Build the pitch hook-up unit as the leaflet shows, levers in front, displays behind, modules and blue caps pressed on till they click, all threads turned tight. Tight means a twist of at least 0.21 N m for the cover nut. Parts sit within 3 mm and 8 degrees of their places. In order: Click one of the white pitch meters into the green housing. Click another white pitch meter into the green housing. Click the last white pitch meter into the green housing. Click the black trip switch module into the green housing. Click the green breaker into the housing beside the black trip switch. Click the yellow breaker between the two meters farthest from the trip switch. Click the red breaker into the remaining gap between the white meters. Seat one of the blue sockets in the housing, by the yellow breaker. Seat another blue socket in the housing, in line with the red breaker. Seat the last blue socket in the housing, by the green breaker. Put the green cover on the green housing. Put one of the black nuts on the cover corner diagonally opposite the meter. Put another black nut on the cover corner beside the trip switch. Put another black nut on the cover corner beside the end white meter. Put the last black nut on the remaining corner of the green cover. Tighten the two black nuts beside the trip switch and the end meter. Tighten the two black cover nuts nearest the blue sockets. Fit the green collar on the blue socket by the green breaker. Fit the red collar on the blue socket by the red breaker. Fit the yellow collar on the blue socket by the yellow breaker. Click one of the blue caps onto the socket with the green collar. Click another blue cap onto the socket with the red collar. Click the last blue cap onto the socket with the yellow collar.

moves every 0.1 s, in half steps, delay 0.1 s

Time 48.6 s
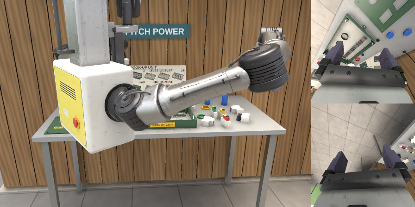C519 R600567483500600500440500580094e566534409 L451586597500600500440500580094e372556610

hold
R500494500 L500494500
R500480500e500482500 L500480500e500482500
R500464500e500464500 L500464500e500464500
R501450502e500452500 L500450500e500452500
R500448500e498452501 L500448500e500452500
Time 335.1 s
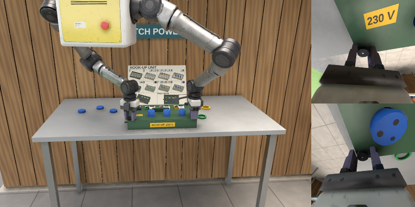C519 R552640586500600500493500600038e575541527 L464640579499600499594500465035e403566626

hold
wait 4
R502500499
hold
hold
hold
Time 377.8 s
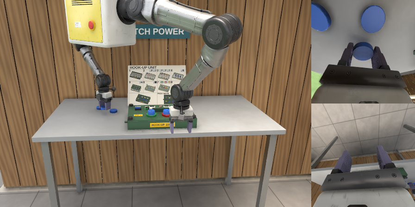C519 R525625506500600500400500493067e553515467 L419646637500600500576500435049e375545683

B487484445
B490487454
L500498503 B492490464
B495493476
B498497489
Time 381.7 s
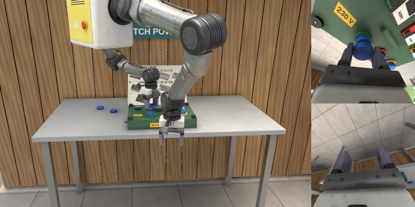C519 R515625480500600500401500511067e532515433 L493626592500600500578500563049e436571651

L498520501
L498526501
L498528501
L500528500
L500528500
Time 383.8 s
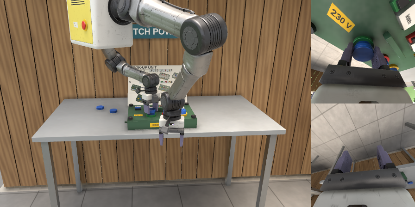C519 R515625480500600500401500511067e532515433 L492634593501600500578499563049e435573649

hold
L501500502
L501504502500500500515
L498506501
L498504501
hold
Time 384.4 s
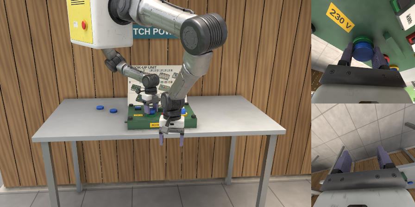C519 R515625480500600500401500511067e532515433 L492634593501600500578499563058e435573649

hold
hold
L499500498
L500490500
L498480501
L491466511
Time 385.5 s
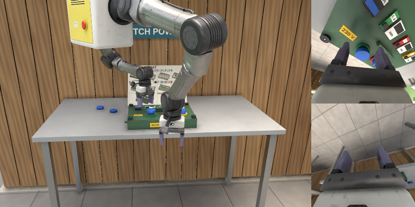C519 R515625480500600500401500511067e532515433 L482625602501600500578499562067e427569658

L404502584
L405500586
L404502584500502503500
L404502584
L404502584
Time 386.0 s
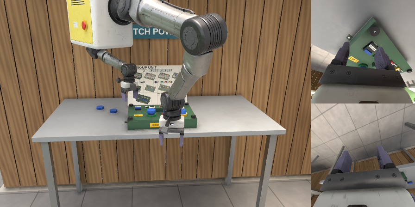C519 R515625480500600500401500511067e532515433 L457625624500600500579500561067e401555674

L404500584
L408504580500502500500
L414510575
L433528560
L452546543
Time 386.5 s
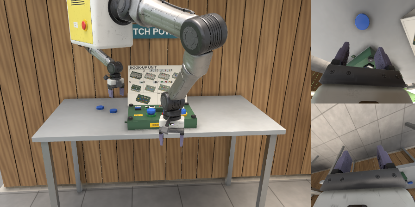C519 R515625480500600500401500511067e532515433 L434627645500600500580500560067e378536681

L476564521
L491574508e519532492
L498568501
L503552500
L499532498
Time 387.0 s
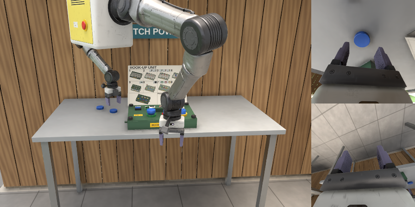C519 R515625480500600500401500511067e532515433 L429643649500600500580500560067e378539679

L499516498
L500506500
hold
hold
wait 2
L498508501
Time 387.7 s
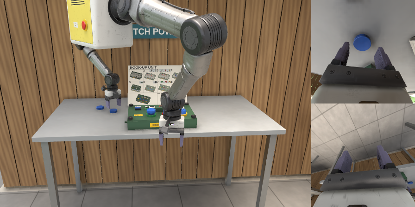C519 R515625480500600500401500511067e532515433 L429646649500600500580500561067e379542678

L497518500
L496532498
L497540497
L499536498
L500524500
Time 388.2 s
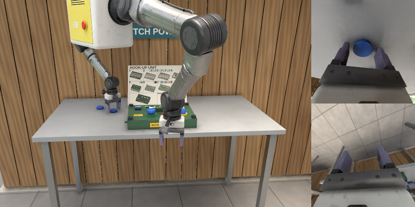C519 R515625480500600500401500511067e532515433 L428653649500600500580500561067e380546676

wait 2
L500500500
L500500500500500500460
L500500500500500500460
L500500500500500500460
hold
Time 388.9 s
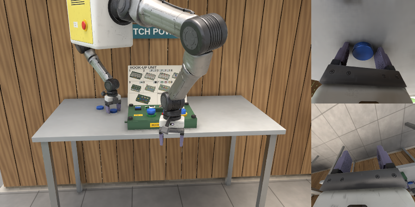C519 R515625480500600500401500511067e532515433 L428655649500600500580500560067e381548675

L500500500500500500460
L500500500500500500460
L500500500500500500490
L500500500500500500490
L500500500500500500490
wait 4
L500488500
L500474500
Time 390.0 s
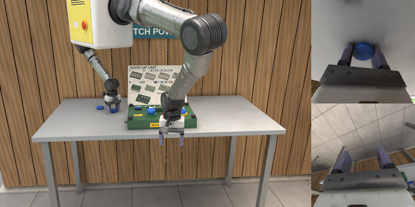C519 R515625480500600500401500511067e532515433 L428655648500600500580500560050e381547676

L501450502
L501432502500498500500
L509422495500494500500
L521424485500486500500
L549440469500470500500
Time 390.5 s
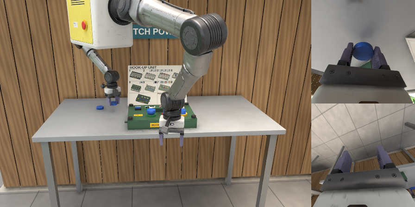C519 R515625480500600500401500511067e532515433 L429640648500600500578500563050e377540679

L576456454500454500500
L599472437500442500500e561560485
L609480431500436500500e577572477
L612484428500432500500
L614482430500432500500
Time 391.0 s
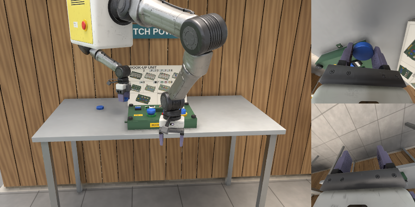C519 R515625480500600500401500511067e532515433 L455630632500600500536500593050e392553674

L612482428500432500500
L615482429500432500500
L612484428500430500500
L612484428500430500500
L612484428500432497500e596550418
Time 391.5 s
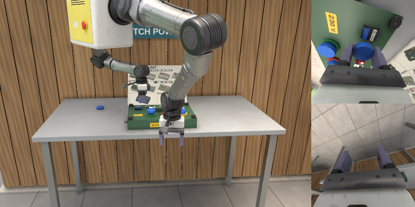C519 R515625480500600500401500511067e532515433 L481626616499600500481500598050e410569661

L614482430500432497500e599540413
L612484431502432499500e595530409
L605488435500436500500
L584500447500450500500
L558510464500464500500
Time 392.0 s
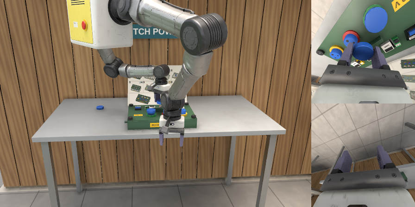C519 R515625480500600500401500511067e532515433 L511622597499600500427499568050e438579634

L530518483500480497500
L510520494500492497500
L500514500
L500506500
hold
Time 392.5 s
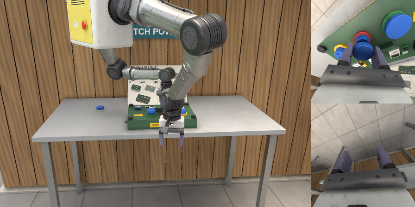C519 R515625480500600500401500511067e532515433 L515626594500600500421500561050e441580629

hold
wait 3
L500504500
L500512500
L500520500
L499526498
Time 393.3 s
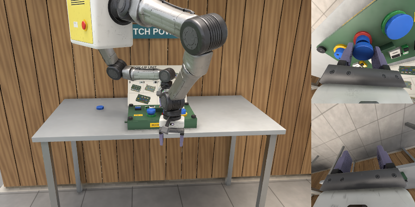C519 R515625480500600500401500511067e532515433 L515628594500600500421500561050e441580629

L500528497
L500528497
L502526499
L500524500
L497524500
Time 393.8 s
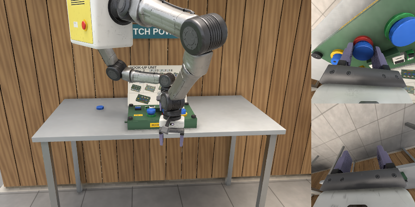C519 R515625480500600500401500511067e532515433 L515633594500600500421500561050e440580627

L497528500
L497526500
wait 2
L497516500
L497512500
L497502500
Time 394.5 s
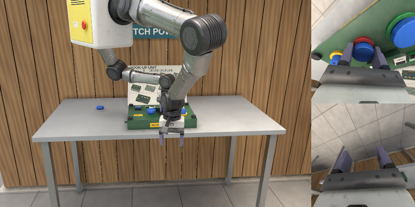C519 R515626481500600500401500511067e532515433 L515635594500600500421500562050e441580627

L497494500
L499490498
L500488500
L500492500500500503500
hold
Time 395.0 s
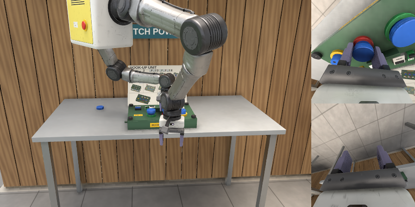C519 R515625480500600500401500511067e532515433 L515634594500600500421500561050e440581627

Le504496507
hold
hold
L500500500
L500504500500500500514
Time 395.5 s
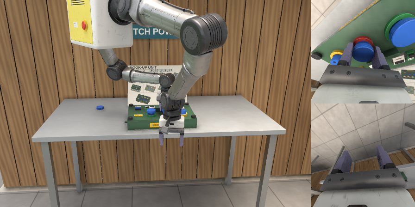C519 R515625480500600500401500511067e532515433 L515634594500600500421500561050e441580628

L500506500
hold
hold
hold
hold
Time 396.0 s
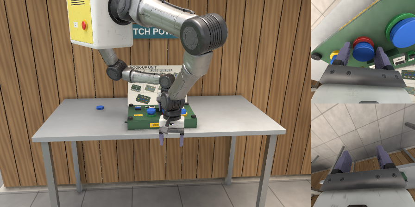C519 R515625480500600500401500511067e532515433 L515634594500600500421500561064e441580628

L498498501
L500490500
L498480501
L492464506
L479454515500500500503
L452460530
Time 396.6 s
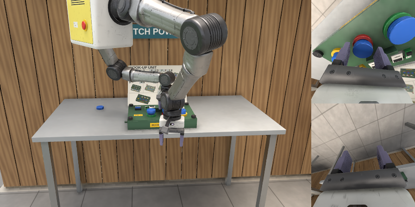C519 R515625480500600500401500511067e532515433 L514629595500600500421500561064e439580630

L427476544
L404492560e408498562
L394500566e397490567
L389506570e388484566
L388506569e386476560
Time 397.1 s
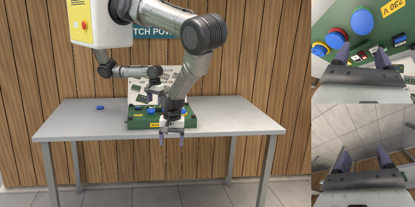C519 R515625480500600500401500511067e532515433 L495624607500600500421500561067e421580642

L388506569e386466557
L389506570
L389506570
L389506570
L391506569
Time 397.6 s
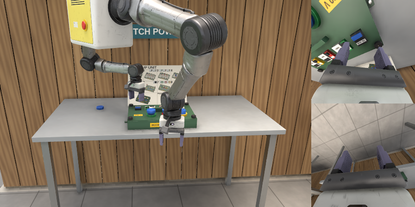C519 R515625480500600500401500511067e532515433 L466626625500600500421500561067e392570657

L391506569
L388504569
L388504569e423400542
L391504569
L392504571
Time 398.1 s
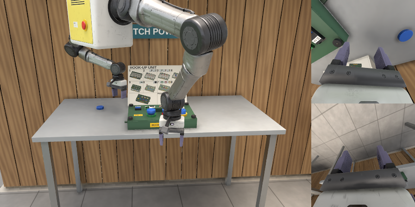C519 R515625480500600500401500511067e532515433 L438627642500600500421500561067e367548668

L389506568
L392508568
L404516560
L422528550
L448550531
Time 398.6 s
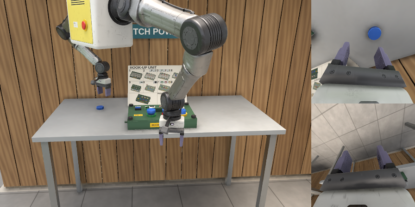C519 R515625480500600500401500511067e532515433 L408630661500600500421500561067e355522675

L472566516
L490568503
L498556501
L500536500
L501518502
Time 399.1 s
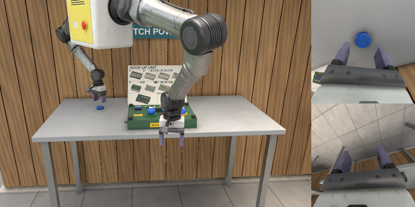C519 R515625480500600500401500511067e532515433 L403645664500600500421500561067e356532671

L500506500
hold
hold
hold
hold
L500508500
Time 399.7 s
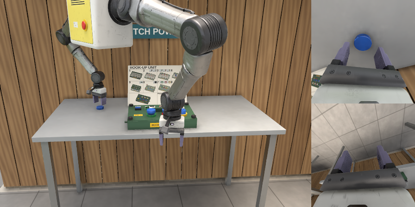C519 R515625480500600500401500511067e532515433 L403646664500600500421500561067e356533670

L500518497
L499532496
L499540496
L499536498
L500524500
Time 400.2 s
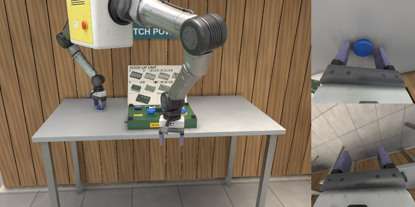C519 R515625480500600500401500511067e532515433 L403653664500600500421500561067e357538668

L500512500
hold
hold
L500498500500498500460
L500498500500498500460
L500500500500500500460
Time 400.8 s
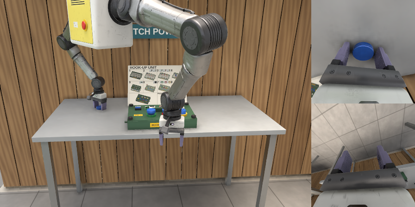C519 R515625480500600500401500511067e532515433 L403655664500600500421500561067e358541667

L500500500500500500460
L500500500500500500460
L500500500500500500490
L500500500500500500490
L500500500500500500490
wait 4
L500490500
